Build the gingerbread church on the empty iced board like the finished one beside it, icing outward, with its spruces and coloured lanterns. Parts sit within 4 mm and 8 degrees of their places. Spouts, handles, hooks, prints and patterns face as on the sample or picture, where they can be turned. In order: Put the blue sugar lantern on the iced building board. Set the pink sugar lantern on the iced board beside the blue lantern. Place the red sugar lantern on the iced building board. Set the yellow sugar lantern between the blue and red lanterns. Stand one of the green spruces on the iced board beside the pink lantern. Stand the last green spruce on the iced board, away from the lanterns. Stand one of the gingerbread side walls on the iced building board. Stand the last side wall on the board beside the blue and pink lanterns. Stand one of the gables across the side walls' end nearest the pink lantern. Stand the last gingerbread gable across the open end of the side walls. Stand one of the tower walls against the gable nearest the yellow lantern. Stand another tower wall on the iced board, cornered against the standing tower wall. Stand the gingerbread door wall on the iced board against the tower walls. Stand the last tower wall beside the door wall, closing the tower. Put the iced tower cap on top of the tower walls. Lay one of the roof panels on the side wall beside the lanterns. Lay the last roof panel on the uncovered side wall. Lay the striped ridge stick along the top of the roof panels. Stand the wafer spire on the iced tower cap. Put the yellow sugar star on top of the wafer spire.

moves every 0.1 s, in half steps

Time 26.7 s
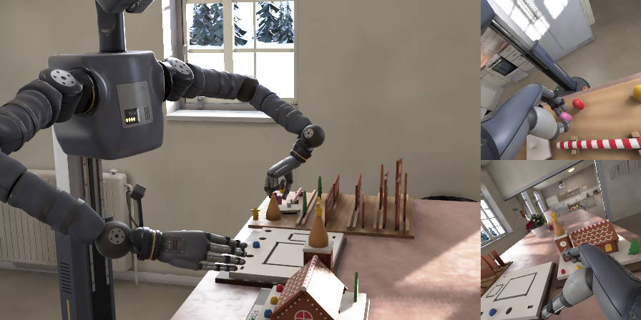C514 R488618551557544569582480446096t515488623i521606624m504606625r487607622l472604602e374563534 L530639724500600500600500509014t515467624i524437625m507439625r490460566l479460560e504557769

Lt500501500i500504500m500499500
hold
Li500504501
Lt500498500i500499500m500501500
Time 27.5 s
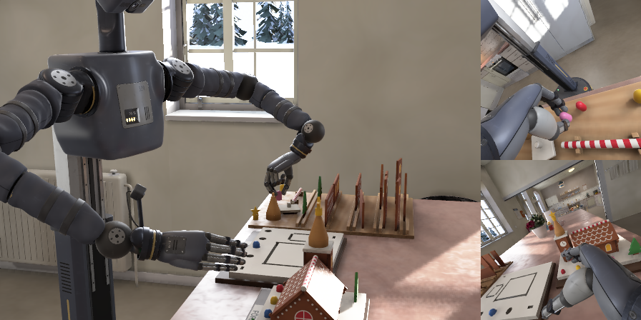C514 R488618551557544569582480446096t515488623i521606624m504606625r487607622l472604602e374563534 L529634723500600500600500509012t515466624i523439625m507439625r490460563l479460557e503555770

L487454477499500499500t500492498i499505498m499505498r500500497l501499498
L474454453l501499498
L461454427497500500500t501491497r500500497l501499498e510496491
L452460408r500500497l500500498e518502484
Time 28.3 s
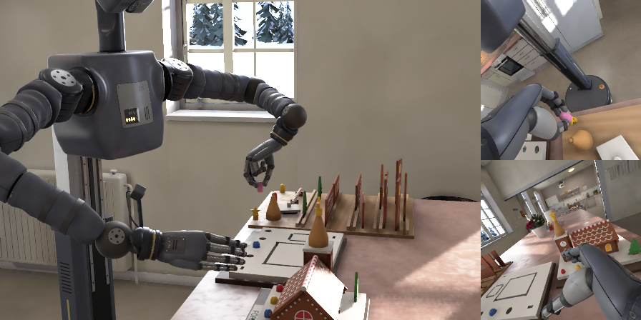C514 R488618551557544569582480446096t515488623i521606624m504606625r487607622l472604602e374563534 L512619688502600497600498509010t515466624i524440625m506440625r490459557l478459552e510558762

L462490389497500500500r500499499l500499499
L466498385496500498500i499506498m500506498e546534416
L472502385497500497500t501488496r500499499l500500499
L478508386499500496500r499499499
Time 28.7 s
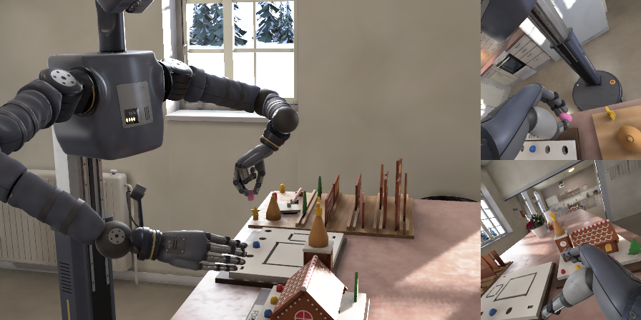C514 R488618551557544569582480446096t515488623i521606624m504606625r487607622l472604602e374563534 L506618663504600496600497508010t514466624i524441625m506440625r490458556l478458551e520566743

L481512383499500496500
L486516383499500493500
L489518383501500489500
L491520385502500487500e509508379
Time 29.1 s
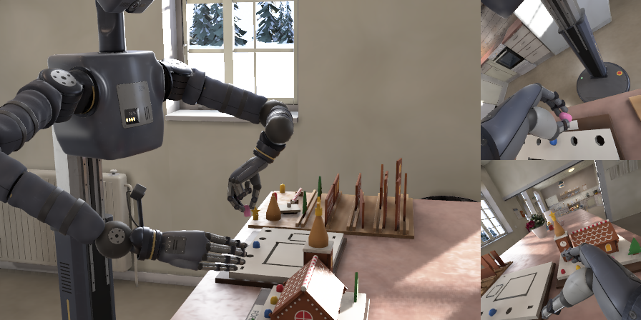C514 R488618551557544569582480446096t515488623i521606624m504606625r487607622l472604602e374563534 L503622637510599497599490508010t515465624i524441625m506440625r490458556l478458551e525573718

L492520383504500486500
L495522384504500483500
L495522386504500483500
L495522399504500483500
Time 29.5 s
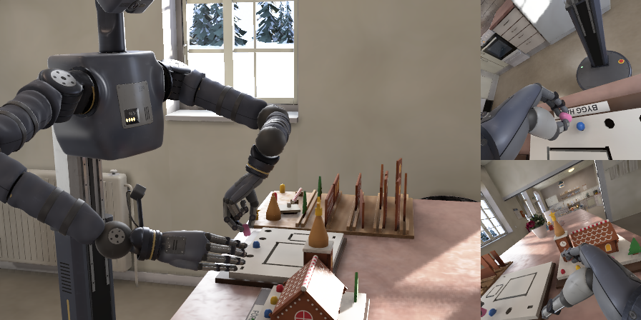C514 R488618551557544569582480446096t515488623i521606624m504606625r487607622l472604602e374563534 L502627611521598501597479508010t515465624i524441625m506440625r490458556l478458551e523573690

L497524416502502485500
L502522445502502490500
L503520473500500494500
L503514492
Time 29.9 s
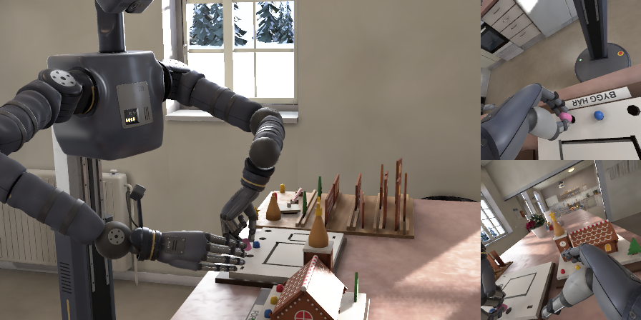C514 R488618551557544569582480446096t515488623i521606624m504606625r487607622l472604602e374563534 L502631601528596502596472507010t515465624i524441625m506440625r490458556l478458551e518573676

hold
hold
hold
L506506500499500499500
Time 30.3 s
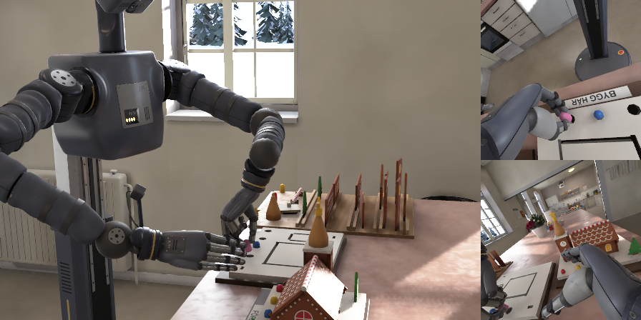C514 R488618551557544569582480446096t515488623i521606624m504606625r487607622l472604602e374563534 L502632601528596502596472507010t515465624i524441625m506440625r490458556l478458551e518573675

L510512502
L507512502
L501508501
L499506501
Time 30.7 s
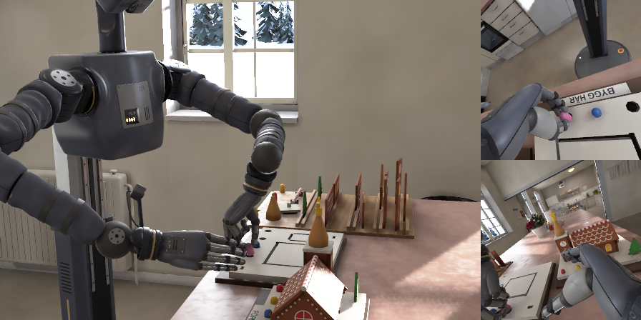C514 R488618551557544569582480446096t515488623i521606624m504606625r487607622l472604602e374563534 L504634601528596501596472507010t515465624i524441625m506440625r490458556l478458551e518574676

L497504500
L497504500498500504500
L497502500498500510500
L504502502498500518500
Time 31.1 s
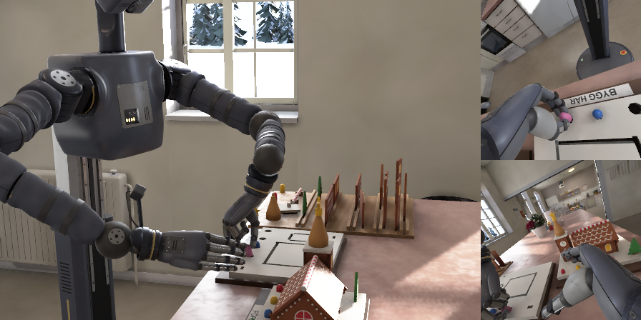C514 R488618551557544569582480446096t515488623i521606624m504606625r487607622l472604602e374563534 L503635601523597501597477507010t515465624i524441625m506440625r490458556l478458551e517575676

L510502502497500527500m500507497r500499500
L513504502500500530500
L511506501498500528500
L508508500497500521500
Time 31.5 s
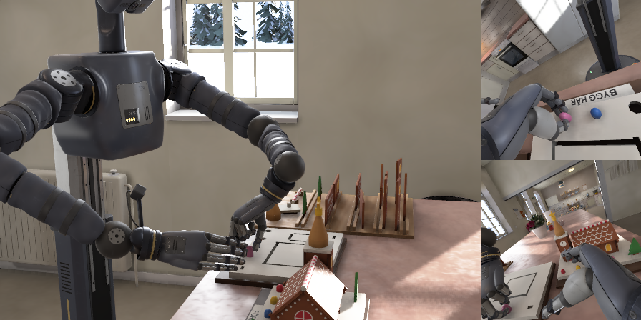C514 R488618551557544569582480446096t515488623i521606624m504606625r487607622l472604602e374563534 L505636601504600499600496507010t515465624i524441625m506440625r490457556l478458551e516578676

L506508500499500514500
L503508500500500508500
L500510500
hold
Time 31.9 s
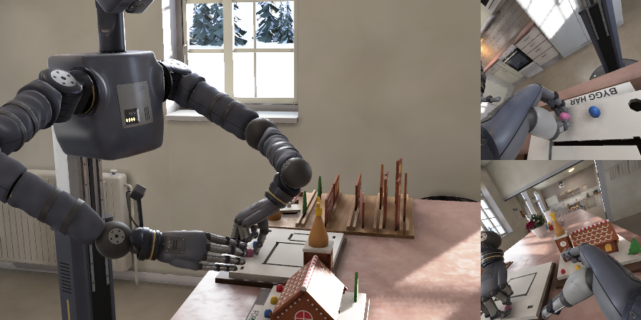C514 R488618551557544569582480446096t515488623i521606624m504606625r487607622l472604602e374563534 L505638601497600499600503507010t515465624i524441625m506440625r490457556l478458551e514580675

L501502501
hold
hold
L500500500
Le503492497
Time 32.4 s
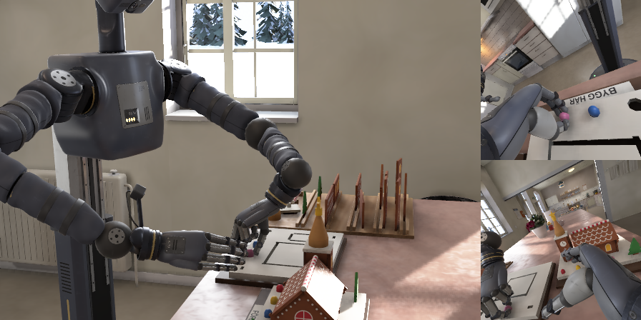C514 R488618551557544569582480446096t515488623i521606624m504606625r487607622l472604602e374563534 L505638601497600499600503507010t515465624i524441625m506440625r490457556l478458551e514580675

hold
hold
Lt500494498i499503499m500504498
L500498500t501500500i500501500m500501500
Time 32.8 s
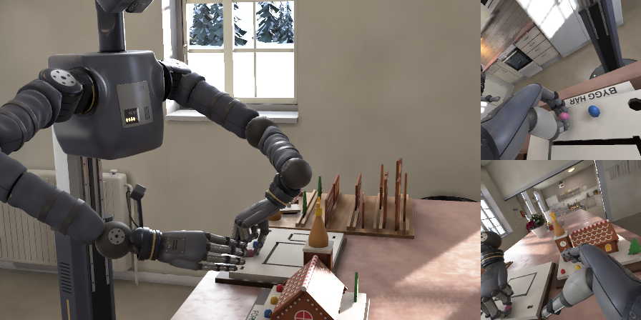C514 R488618551557544569582480446096t515488623i521606624m504606625r487607622l472604602e374563534 L505638601497600499600503507011t514466624i524441625m507440625r490457556l478458551e515579675

Lt500501500i500498500m500498500
L500498500t500502500i500497500m500497500
Lt500503500i500496500m500496500
Lt500505500i500495500m500495500r500501502l500501501
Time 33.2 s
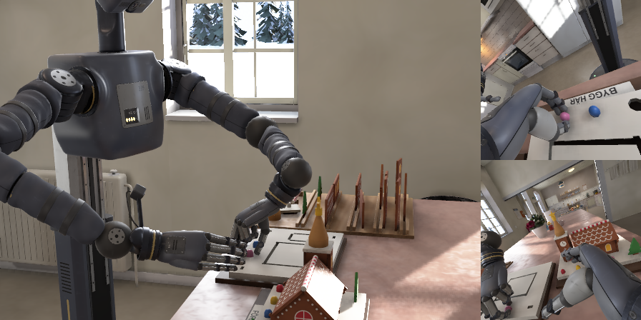C514 R488618551557544569582480446096t515488623i521606624m504606625r487607622l472604602e374563534 L505638601497600499600503507017t515469624i524437625m507436625r490457556l478458551e515579675

Lr500500504l501503503
Lr500501503l501502505
L499490501t500507500i500494500m500494500r500502506
L499474501r500502505
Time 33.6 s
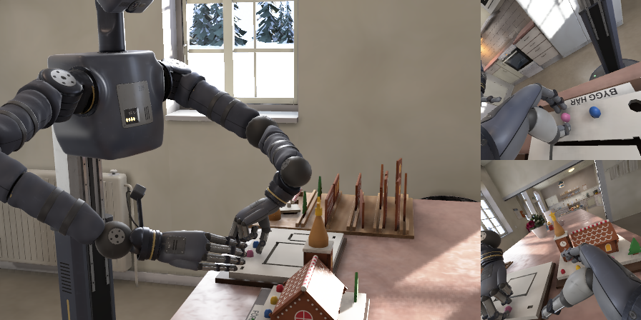C514 R488618551557544569582480446096t515488623i521606624m504606625r487607622l472604602e374563534 L505636601497600499600503507028t515475624i524432625m507431625r490459562l479461555e515578675

L501464504l500499503
L502462509500502500500r500500502
L504464529r500500502l500500502
L510468556501504499500r500500502
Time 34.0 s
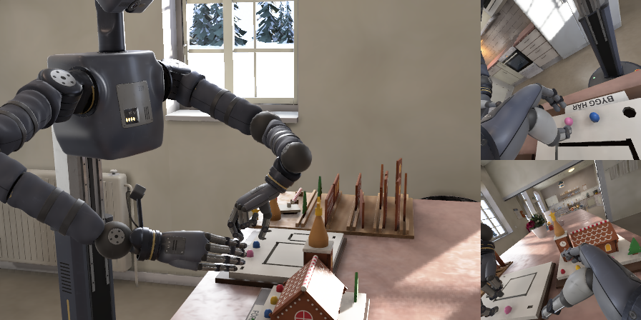C514 R488618551557544569582480446096t515488623i521606624m504606625r487607622l472604602e374563534 L506628605498600499600502506035t514478624i524429625m507428625r490460565l478460558e518576679

L513472583l500500501
L516472601500504500500l501500501e533490599
L517474611500506500500
L515476613500506500500
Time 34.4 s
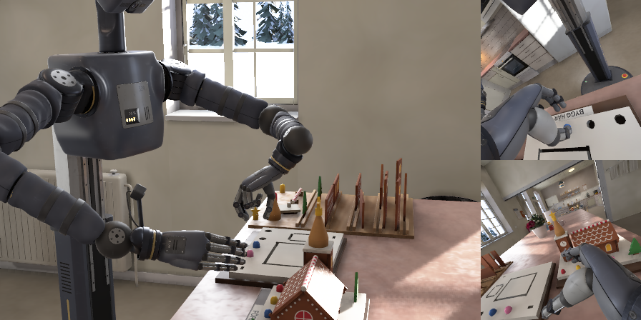C514 R488618551557544569582480446096t515488623i521606624m504606625r487607622l472604602e374563534 L509623628499600498600501502035t515478624i524429625m507428625r490460566l479460559e525574699

L514478614500504500500
L514480614501504499500
L514480614501506499500
L511480614500506500500e490472603
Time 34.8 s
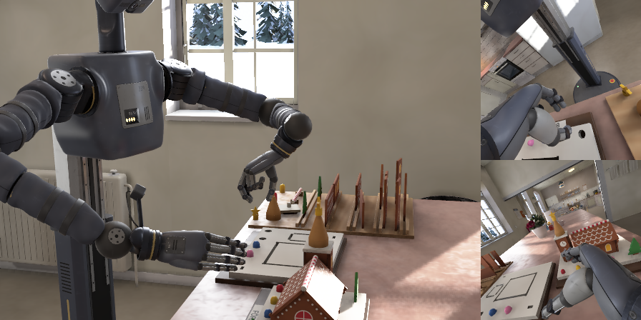C514 R488618551557544569582480446096t515488623i521606624m504606625r487607622l472604602e374563534 L512618653500600498600500499035t515478624i524429625m507428625r490460566l479460559e525572723

L511482614500506500500e483468604
L511488614501506499500e476468599
L512496615503506500500
L514502617503506500500
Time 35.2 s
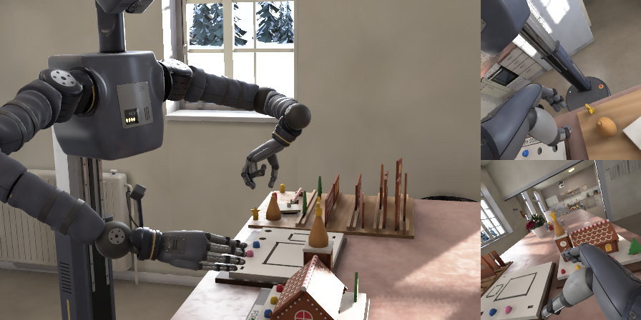C514 R488618551557544569582480446096t515488623i521606624m504606625r487607622l472604602e374563534 L515616678501600498600499494035t515478624i524429625m507428625r490460566l479460559e520565746

L517508614501504501500
L521516613501504501500
L522522612
L524524610503502500500
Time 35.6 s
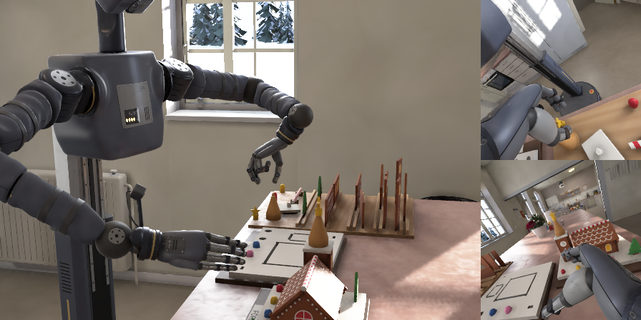C514 R488618551557544569582480446096t515488623i521606624m504606625r487607622l472604602e374563534 L518619700500600498600500492035t515478624i524429625m507428625r490460566l479460559e509558763

L525528609503502500500
L527532608
L524534599503502500500
L521534586503504500500
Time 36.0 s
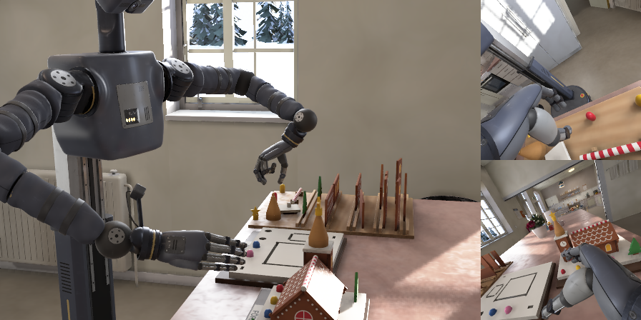C514 R488618551557544569582480446096t515488623i521606624m504606625r487607622l472604602e374563534 L524627726500600500600500490035t515478624i524429625m507428625r490460566l479460559e501551772

L516534563
L508530536500502500500
L503522516
hold
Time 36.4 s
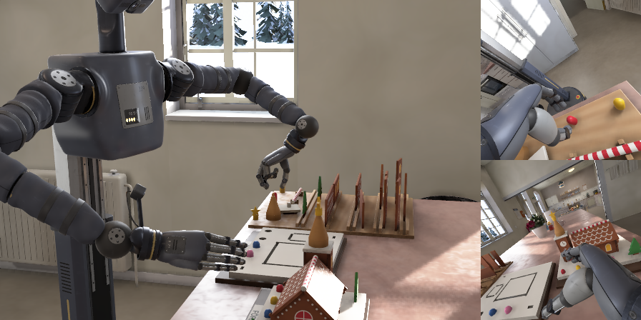C514 R488618551557544569582480446096t515488623i521606624m504606625r487607622l472604602e374563534 L526632733499600500599501489035t515478624i524429625m507428625r490460566l479460559e500551774

hold
hold
hold
L501512499t500496500i500503500m500504500
L500526497i500504500
